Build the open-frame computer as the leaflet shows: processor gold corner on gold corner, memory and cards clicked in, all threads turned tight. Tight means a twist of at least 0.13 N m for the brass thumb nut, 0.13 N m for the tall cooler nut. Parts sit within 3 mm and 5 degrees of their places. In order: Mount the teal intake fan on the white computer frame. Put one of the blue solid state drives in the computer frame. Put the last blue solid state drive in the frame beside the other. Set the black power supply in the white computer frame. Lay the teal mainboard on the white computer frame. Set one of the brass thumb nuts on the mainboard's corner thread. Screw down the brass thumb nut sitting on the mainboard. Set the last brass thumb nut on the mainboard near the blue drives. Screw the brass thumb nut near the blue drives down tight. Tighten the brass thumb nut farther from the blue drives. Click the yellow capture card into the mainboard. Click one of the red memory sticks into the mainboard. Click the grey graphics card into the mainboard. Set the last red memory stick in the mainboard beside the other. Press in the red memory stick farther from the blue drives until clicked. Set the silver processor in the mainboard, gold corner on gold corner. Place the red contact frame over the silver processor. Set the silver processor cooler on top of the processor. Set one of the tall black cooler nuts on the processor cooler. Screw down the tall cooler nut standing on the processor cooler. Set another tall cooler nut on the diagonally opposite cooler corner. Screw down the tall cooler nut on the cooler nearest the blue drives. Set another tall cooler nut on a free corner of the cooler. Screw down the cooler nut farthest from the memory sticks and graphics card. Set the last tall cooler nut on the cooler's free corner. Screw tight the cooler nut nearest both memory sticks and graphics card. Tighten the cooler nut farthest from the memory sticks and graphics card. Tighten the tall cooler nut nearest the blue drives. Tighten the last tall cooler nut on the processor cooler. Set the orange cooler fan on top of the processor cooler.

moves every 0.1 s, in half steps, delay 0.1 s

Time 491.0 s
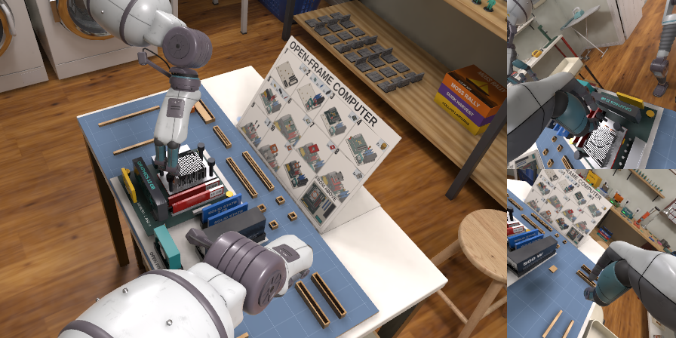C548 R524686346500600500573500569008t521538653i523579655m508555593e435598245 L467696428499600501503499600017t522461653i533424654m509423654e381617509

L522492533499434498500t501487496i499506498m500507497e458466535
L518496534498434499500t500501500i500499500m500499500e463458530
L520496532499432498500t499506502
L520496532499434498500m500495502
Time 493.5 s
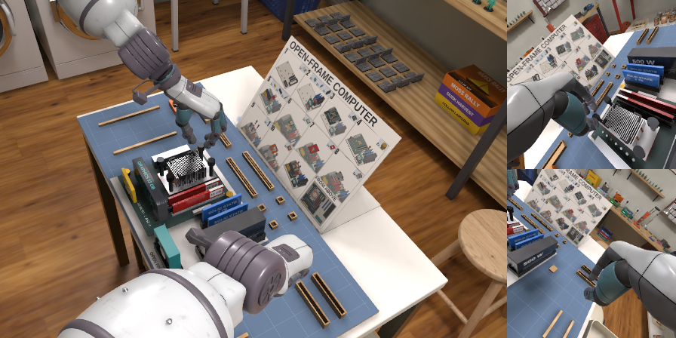C548 R524686346500600500573500569008t521538653i523579655m508555593e435598245 L481703450500600500400500500018t521461653i533423654m509423654e372602516

L500520500
L500512500
L500506500
hold
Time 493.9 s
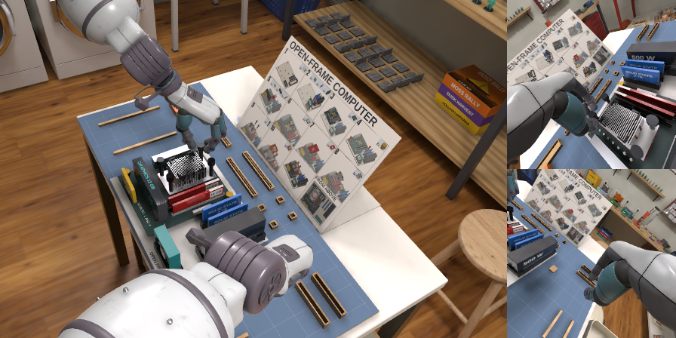C548 R524686346500600500573500569008t521538653i523579655m508555593e435598245 L481706450499600500400499499018t521461653i533423654m509423654e372604516

hold
Lt500497500i500501500m500501500
Lt500494500i500504500m500504500
Lt500494500
Lt500494500i500504500m500504500
Lt500500499i500504500m500505500
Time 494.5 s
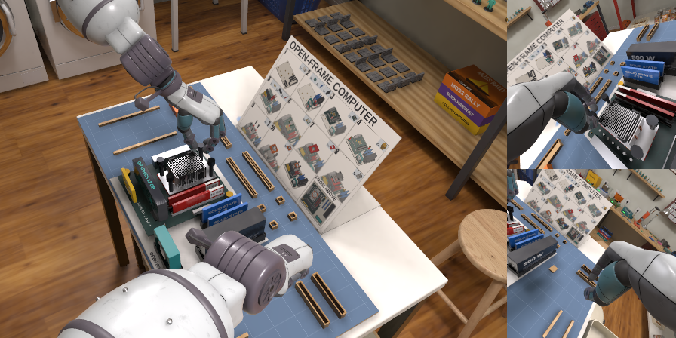C548 R524686346500600500573500569008t521538653i523579655m508555593e435598245 L481706450499600500400499499010t521457654i534427655m509427655e372604516

Lt501494498i500502499m500502499
Lt502483494i499506497m500506496
Lt503472490i498510496m499510495
L500500500500504500500t504470488i498512495m499512494
L500500500500524500500e498486501
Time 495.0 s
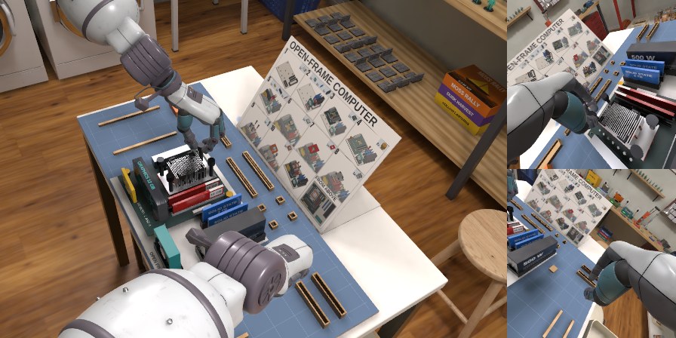C548 R524686346500600500573500569008t521538653i523579655m508555593e435598245 L481706450499600500400499499006t521455653i534428654m509428654e372604516

L501500502500544500500
L502498501500550500500t503473489
L502498501500550500500i497513495
L502498499498548501500
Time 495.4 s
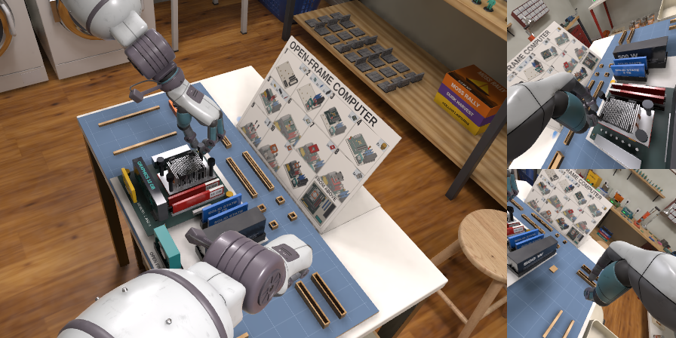C548 R524686346500600500573500569008t521538653i523579655m508555593e435598245 L480706451499600501404498528005t522454652i534428654m508430653e372600516

L504498499498544501500
L504498499498544501500e489556514
L502498499500544500500
L502498499498542499500
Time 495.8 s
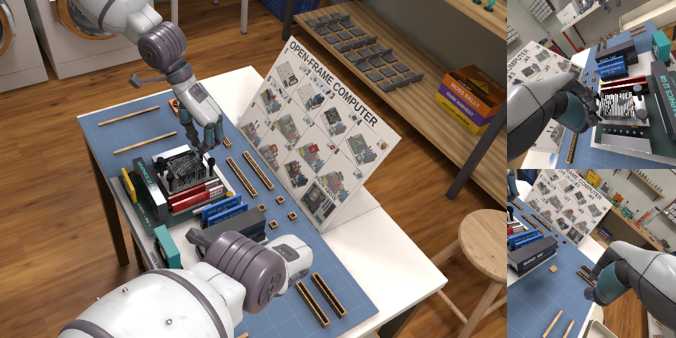C548 R524686346500600500573500569008t521538653i523579655m508555593e435598245 L481706451499600500419499558005t522454653i534428654m508430653e370608518

L501498498498542501500
L501498498500540500500
L499498498500538500500
L499498498500536500500m500509495
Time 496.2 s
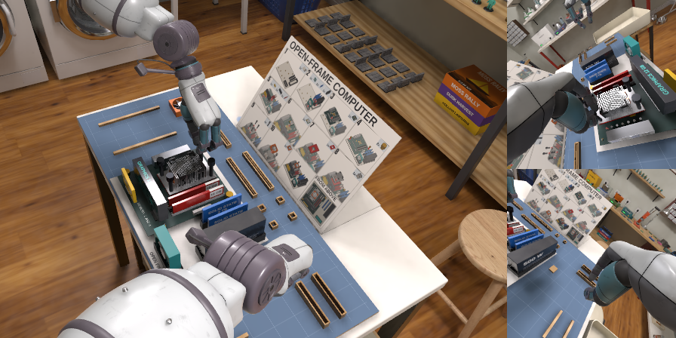C548 R524686346500600500573500569008t521538653i523579655m508555593e435598245 L481706451500600501440499580005t522454653i534428654m508430653e370619518

L499498498500534500500e516522485
L499498496500522500500
L499498496
L499498496501502502500
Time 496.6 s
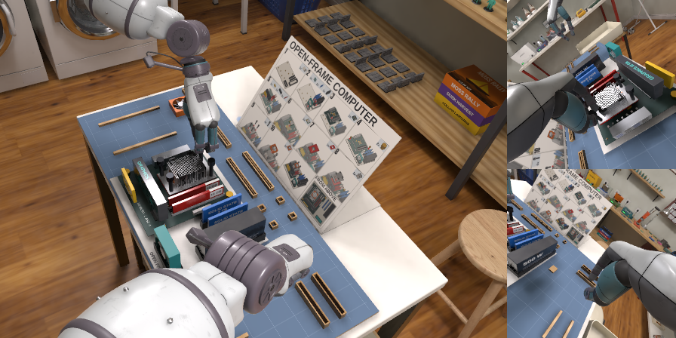C548 R525686346500600500573500569008t521538653i523579655m508555593e435598245 L481706451500600500456500590005t522454653i535428654m509430653e372622516

hold
hold
L500500500500500500500
hold
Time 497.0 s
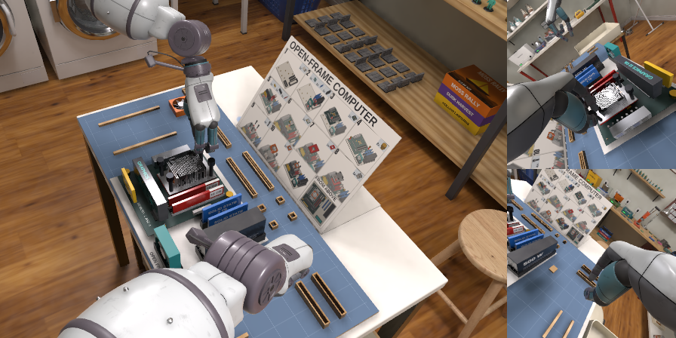C548 R524686346500600500573500569008t521538653i523579655m508555593e435598245 L481706452500600500457500590005t522454653i535428654m509430653e373623516

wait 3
L500500500
hold
Lt502474490i496514495m499509496
hold
Lt501484495i498509497m500506498
L499498498t501498499i500502499m501501499
L499498496t501501500i501500500m501500500
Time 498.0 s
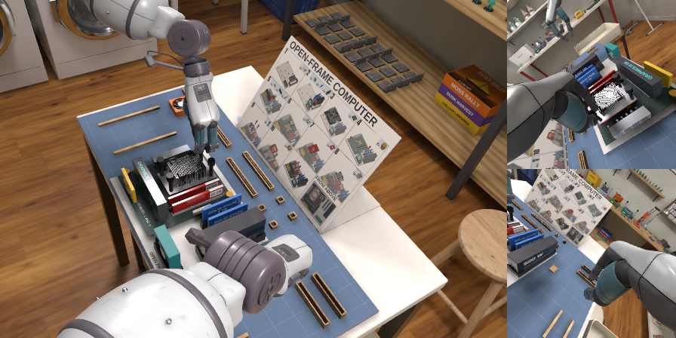C548 R524686346500600500573500569008t521538653i523579655m508555593e435598245 L481706452500600500457500590005t521453653i534427654m508429653e373623516

Lm500499500
Lt500500499i500499500
Lt500500499m500498500
Lt500503499i500496499m500495499
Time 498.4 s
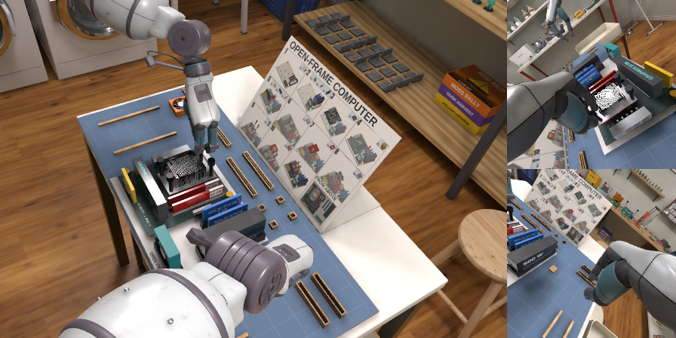C548 R524686346500600500573500569008t521538653i523579655m508555593e435598245 L481706451500600500457500590010t522457653i535426654m508428654e373623516

Lt500508500i500493500m501492500
Lt500509500i499494500m501491500
Lt500505501i499497501m500496501
Li499500501
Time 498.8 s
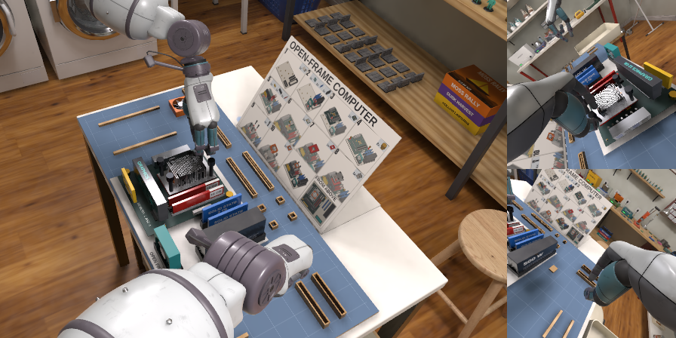C548 R524686346500600500573500569008t521538653i523579655m508555593e435598245 L481706451500600500457500590025t522464652i534419654m509419653e373623516

L500498500
L500496500
L502494499
L501494498
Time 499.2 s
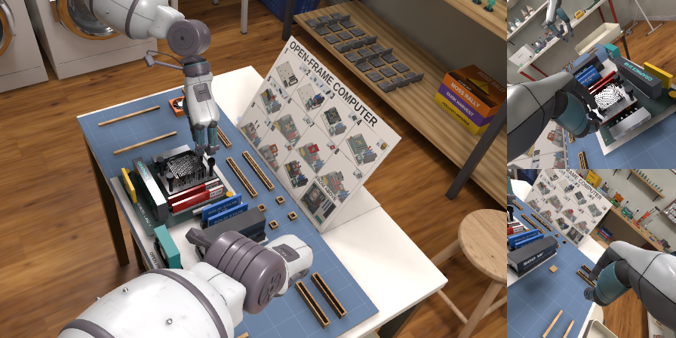C548 R524686346500600500573500569008t521538653i523579655m508555593e435598245 L481705451500600500457500590025t522465653i534420655m509419654e373622516

L501494498
L500496500500496500500
L500498500500484500500
L500500500500468500500
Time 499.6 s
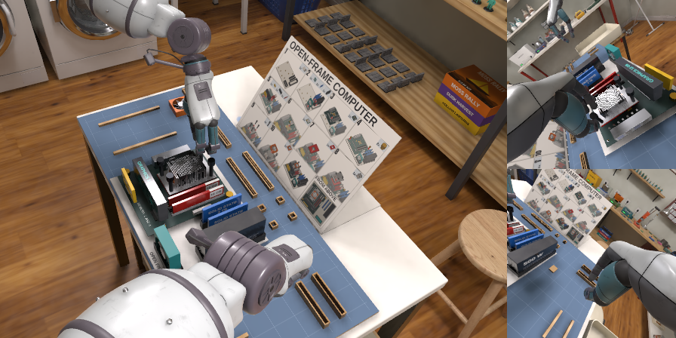C548 R524686346500600500573500569008t521538653i523579655m508555593e435598245 L481704451500600500455500589025t522465653i534420655m509419654e372621516

L500500500500454500500e484458515
L498500501500444500500
L498500501500444500500e495430504
L499498498499450498500
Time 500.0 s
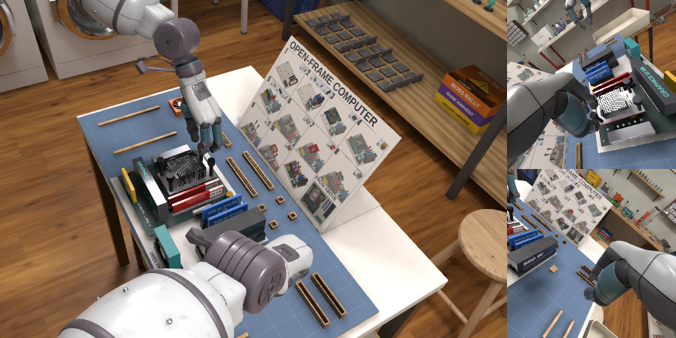C548 R524686346500600500573500569008t521538653i523579655m508555593e435598245 L481705451499600500427499568025t522465653i534420655m509419654e370610518

L499498498499454498500
L498504499500456500500e498480501
L498502501500452500500e487530512
L498504501500448500500e484566515
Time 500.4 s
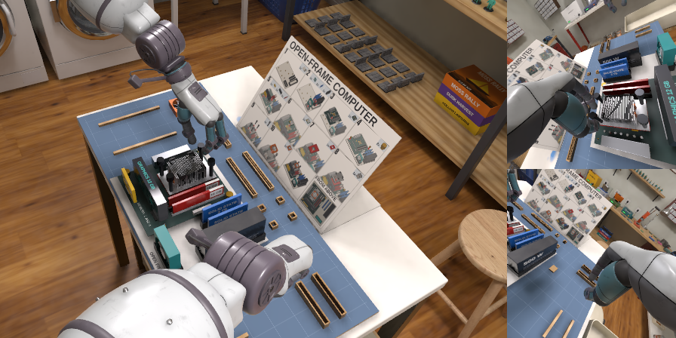C548 R524686346500600500573500569008t521538653i523579655m508555593e435598245 L481705450498600500408499540025t522465653i534420655m509419654e369606518

L500500500502446499500e483578513
L500500500501454498500e491572505
L502502501501464498500
L502500499502480499500
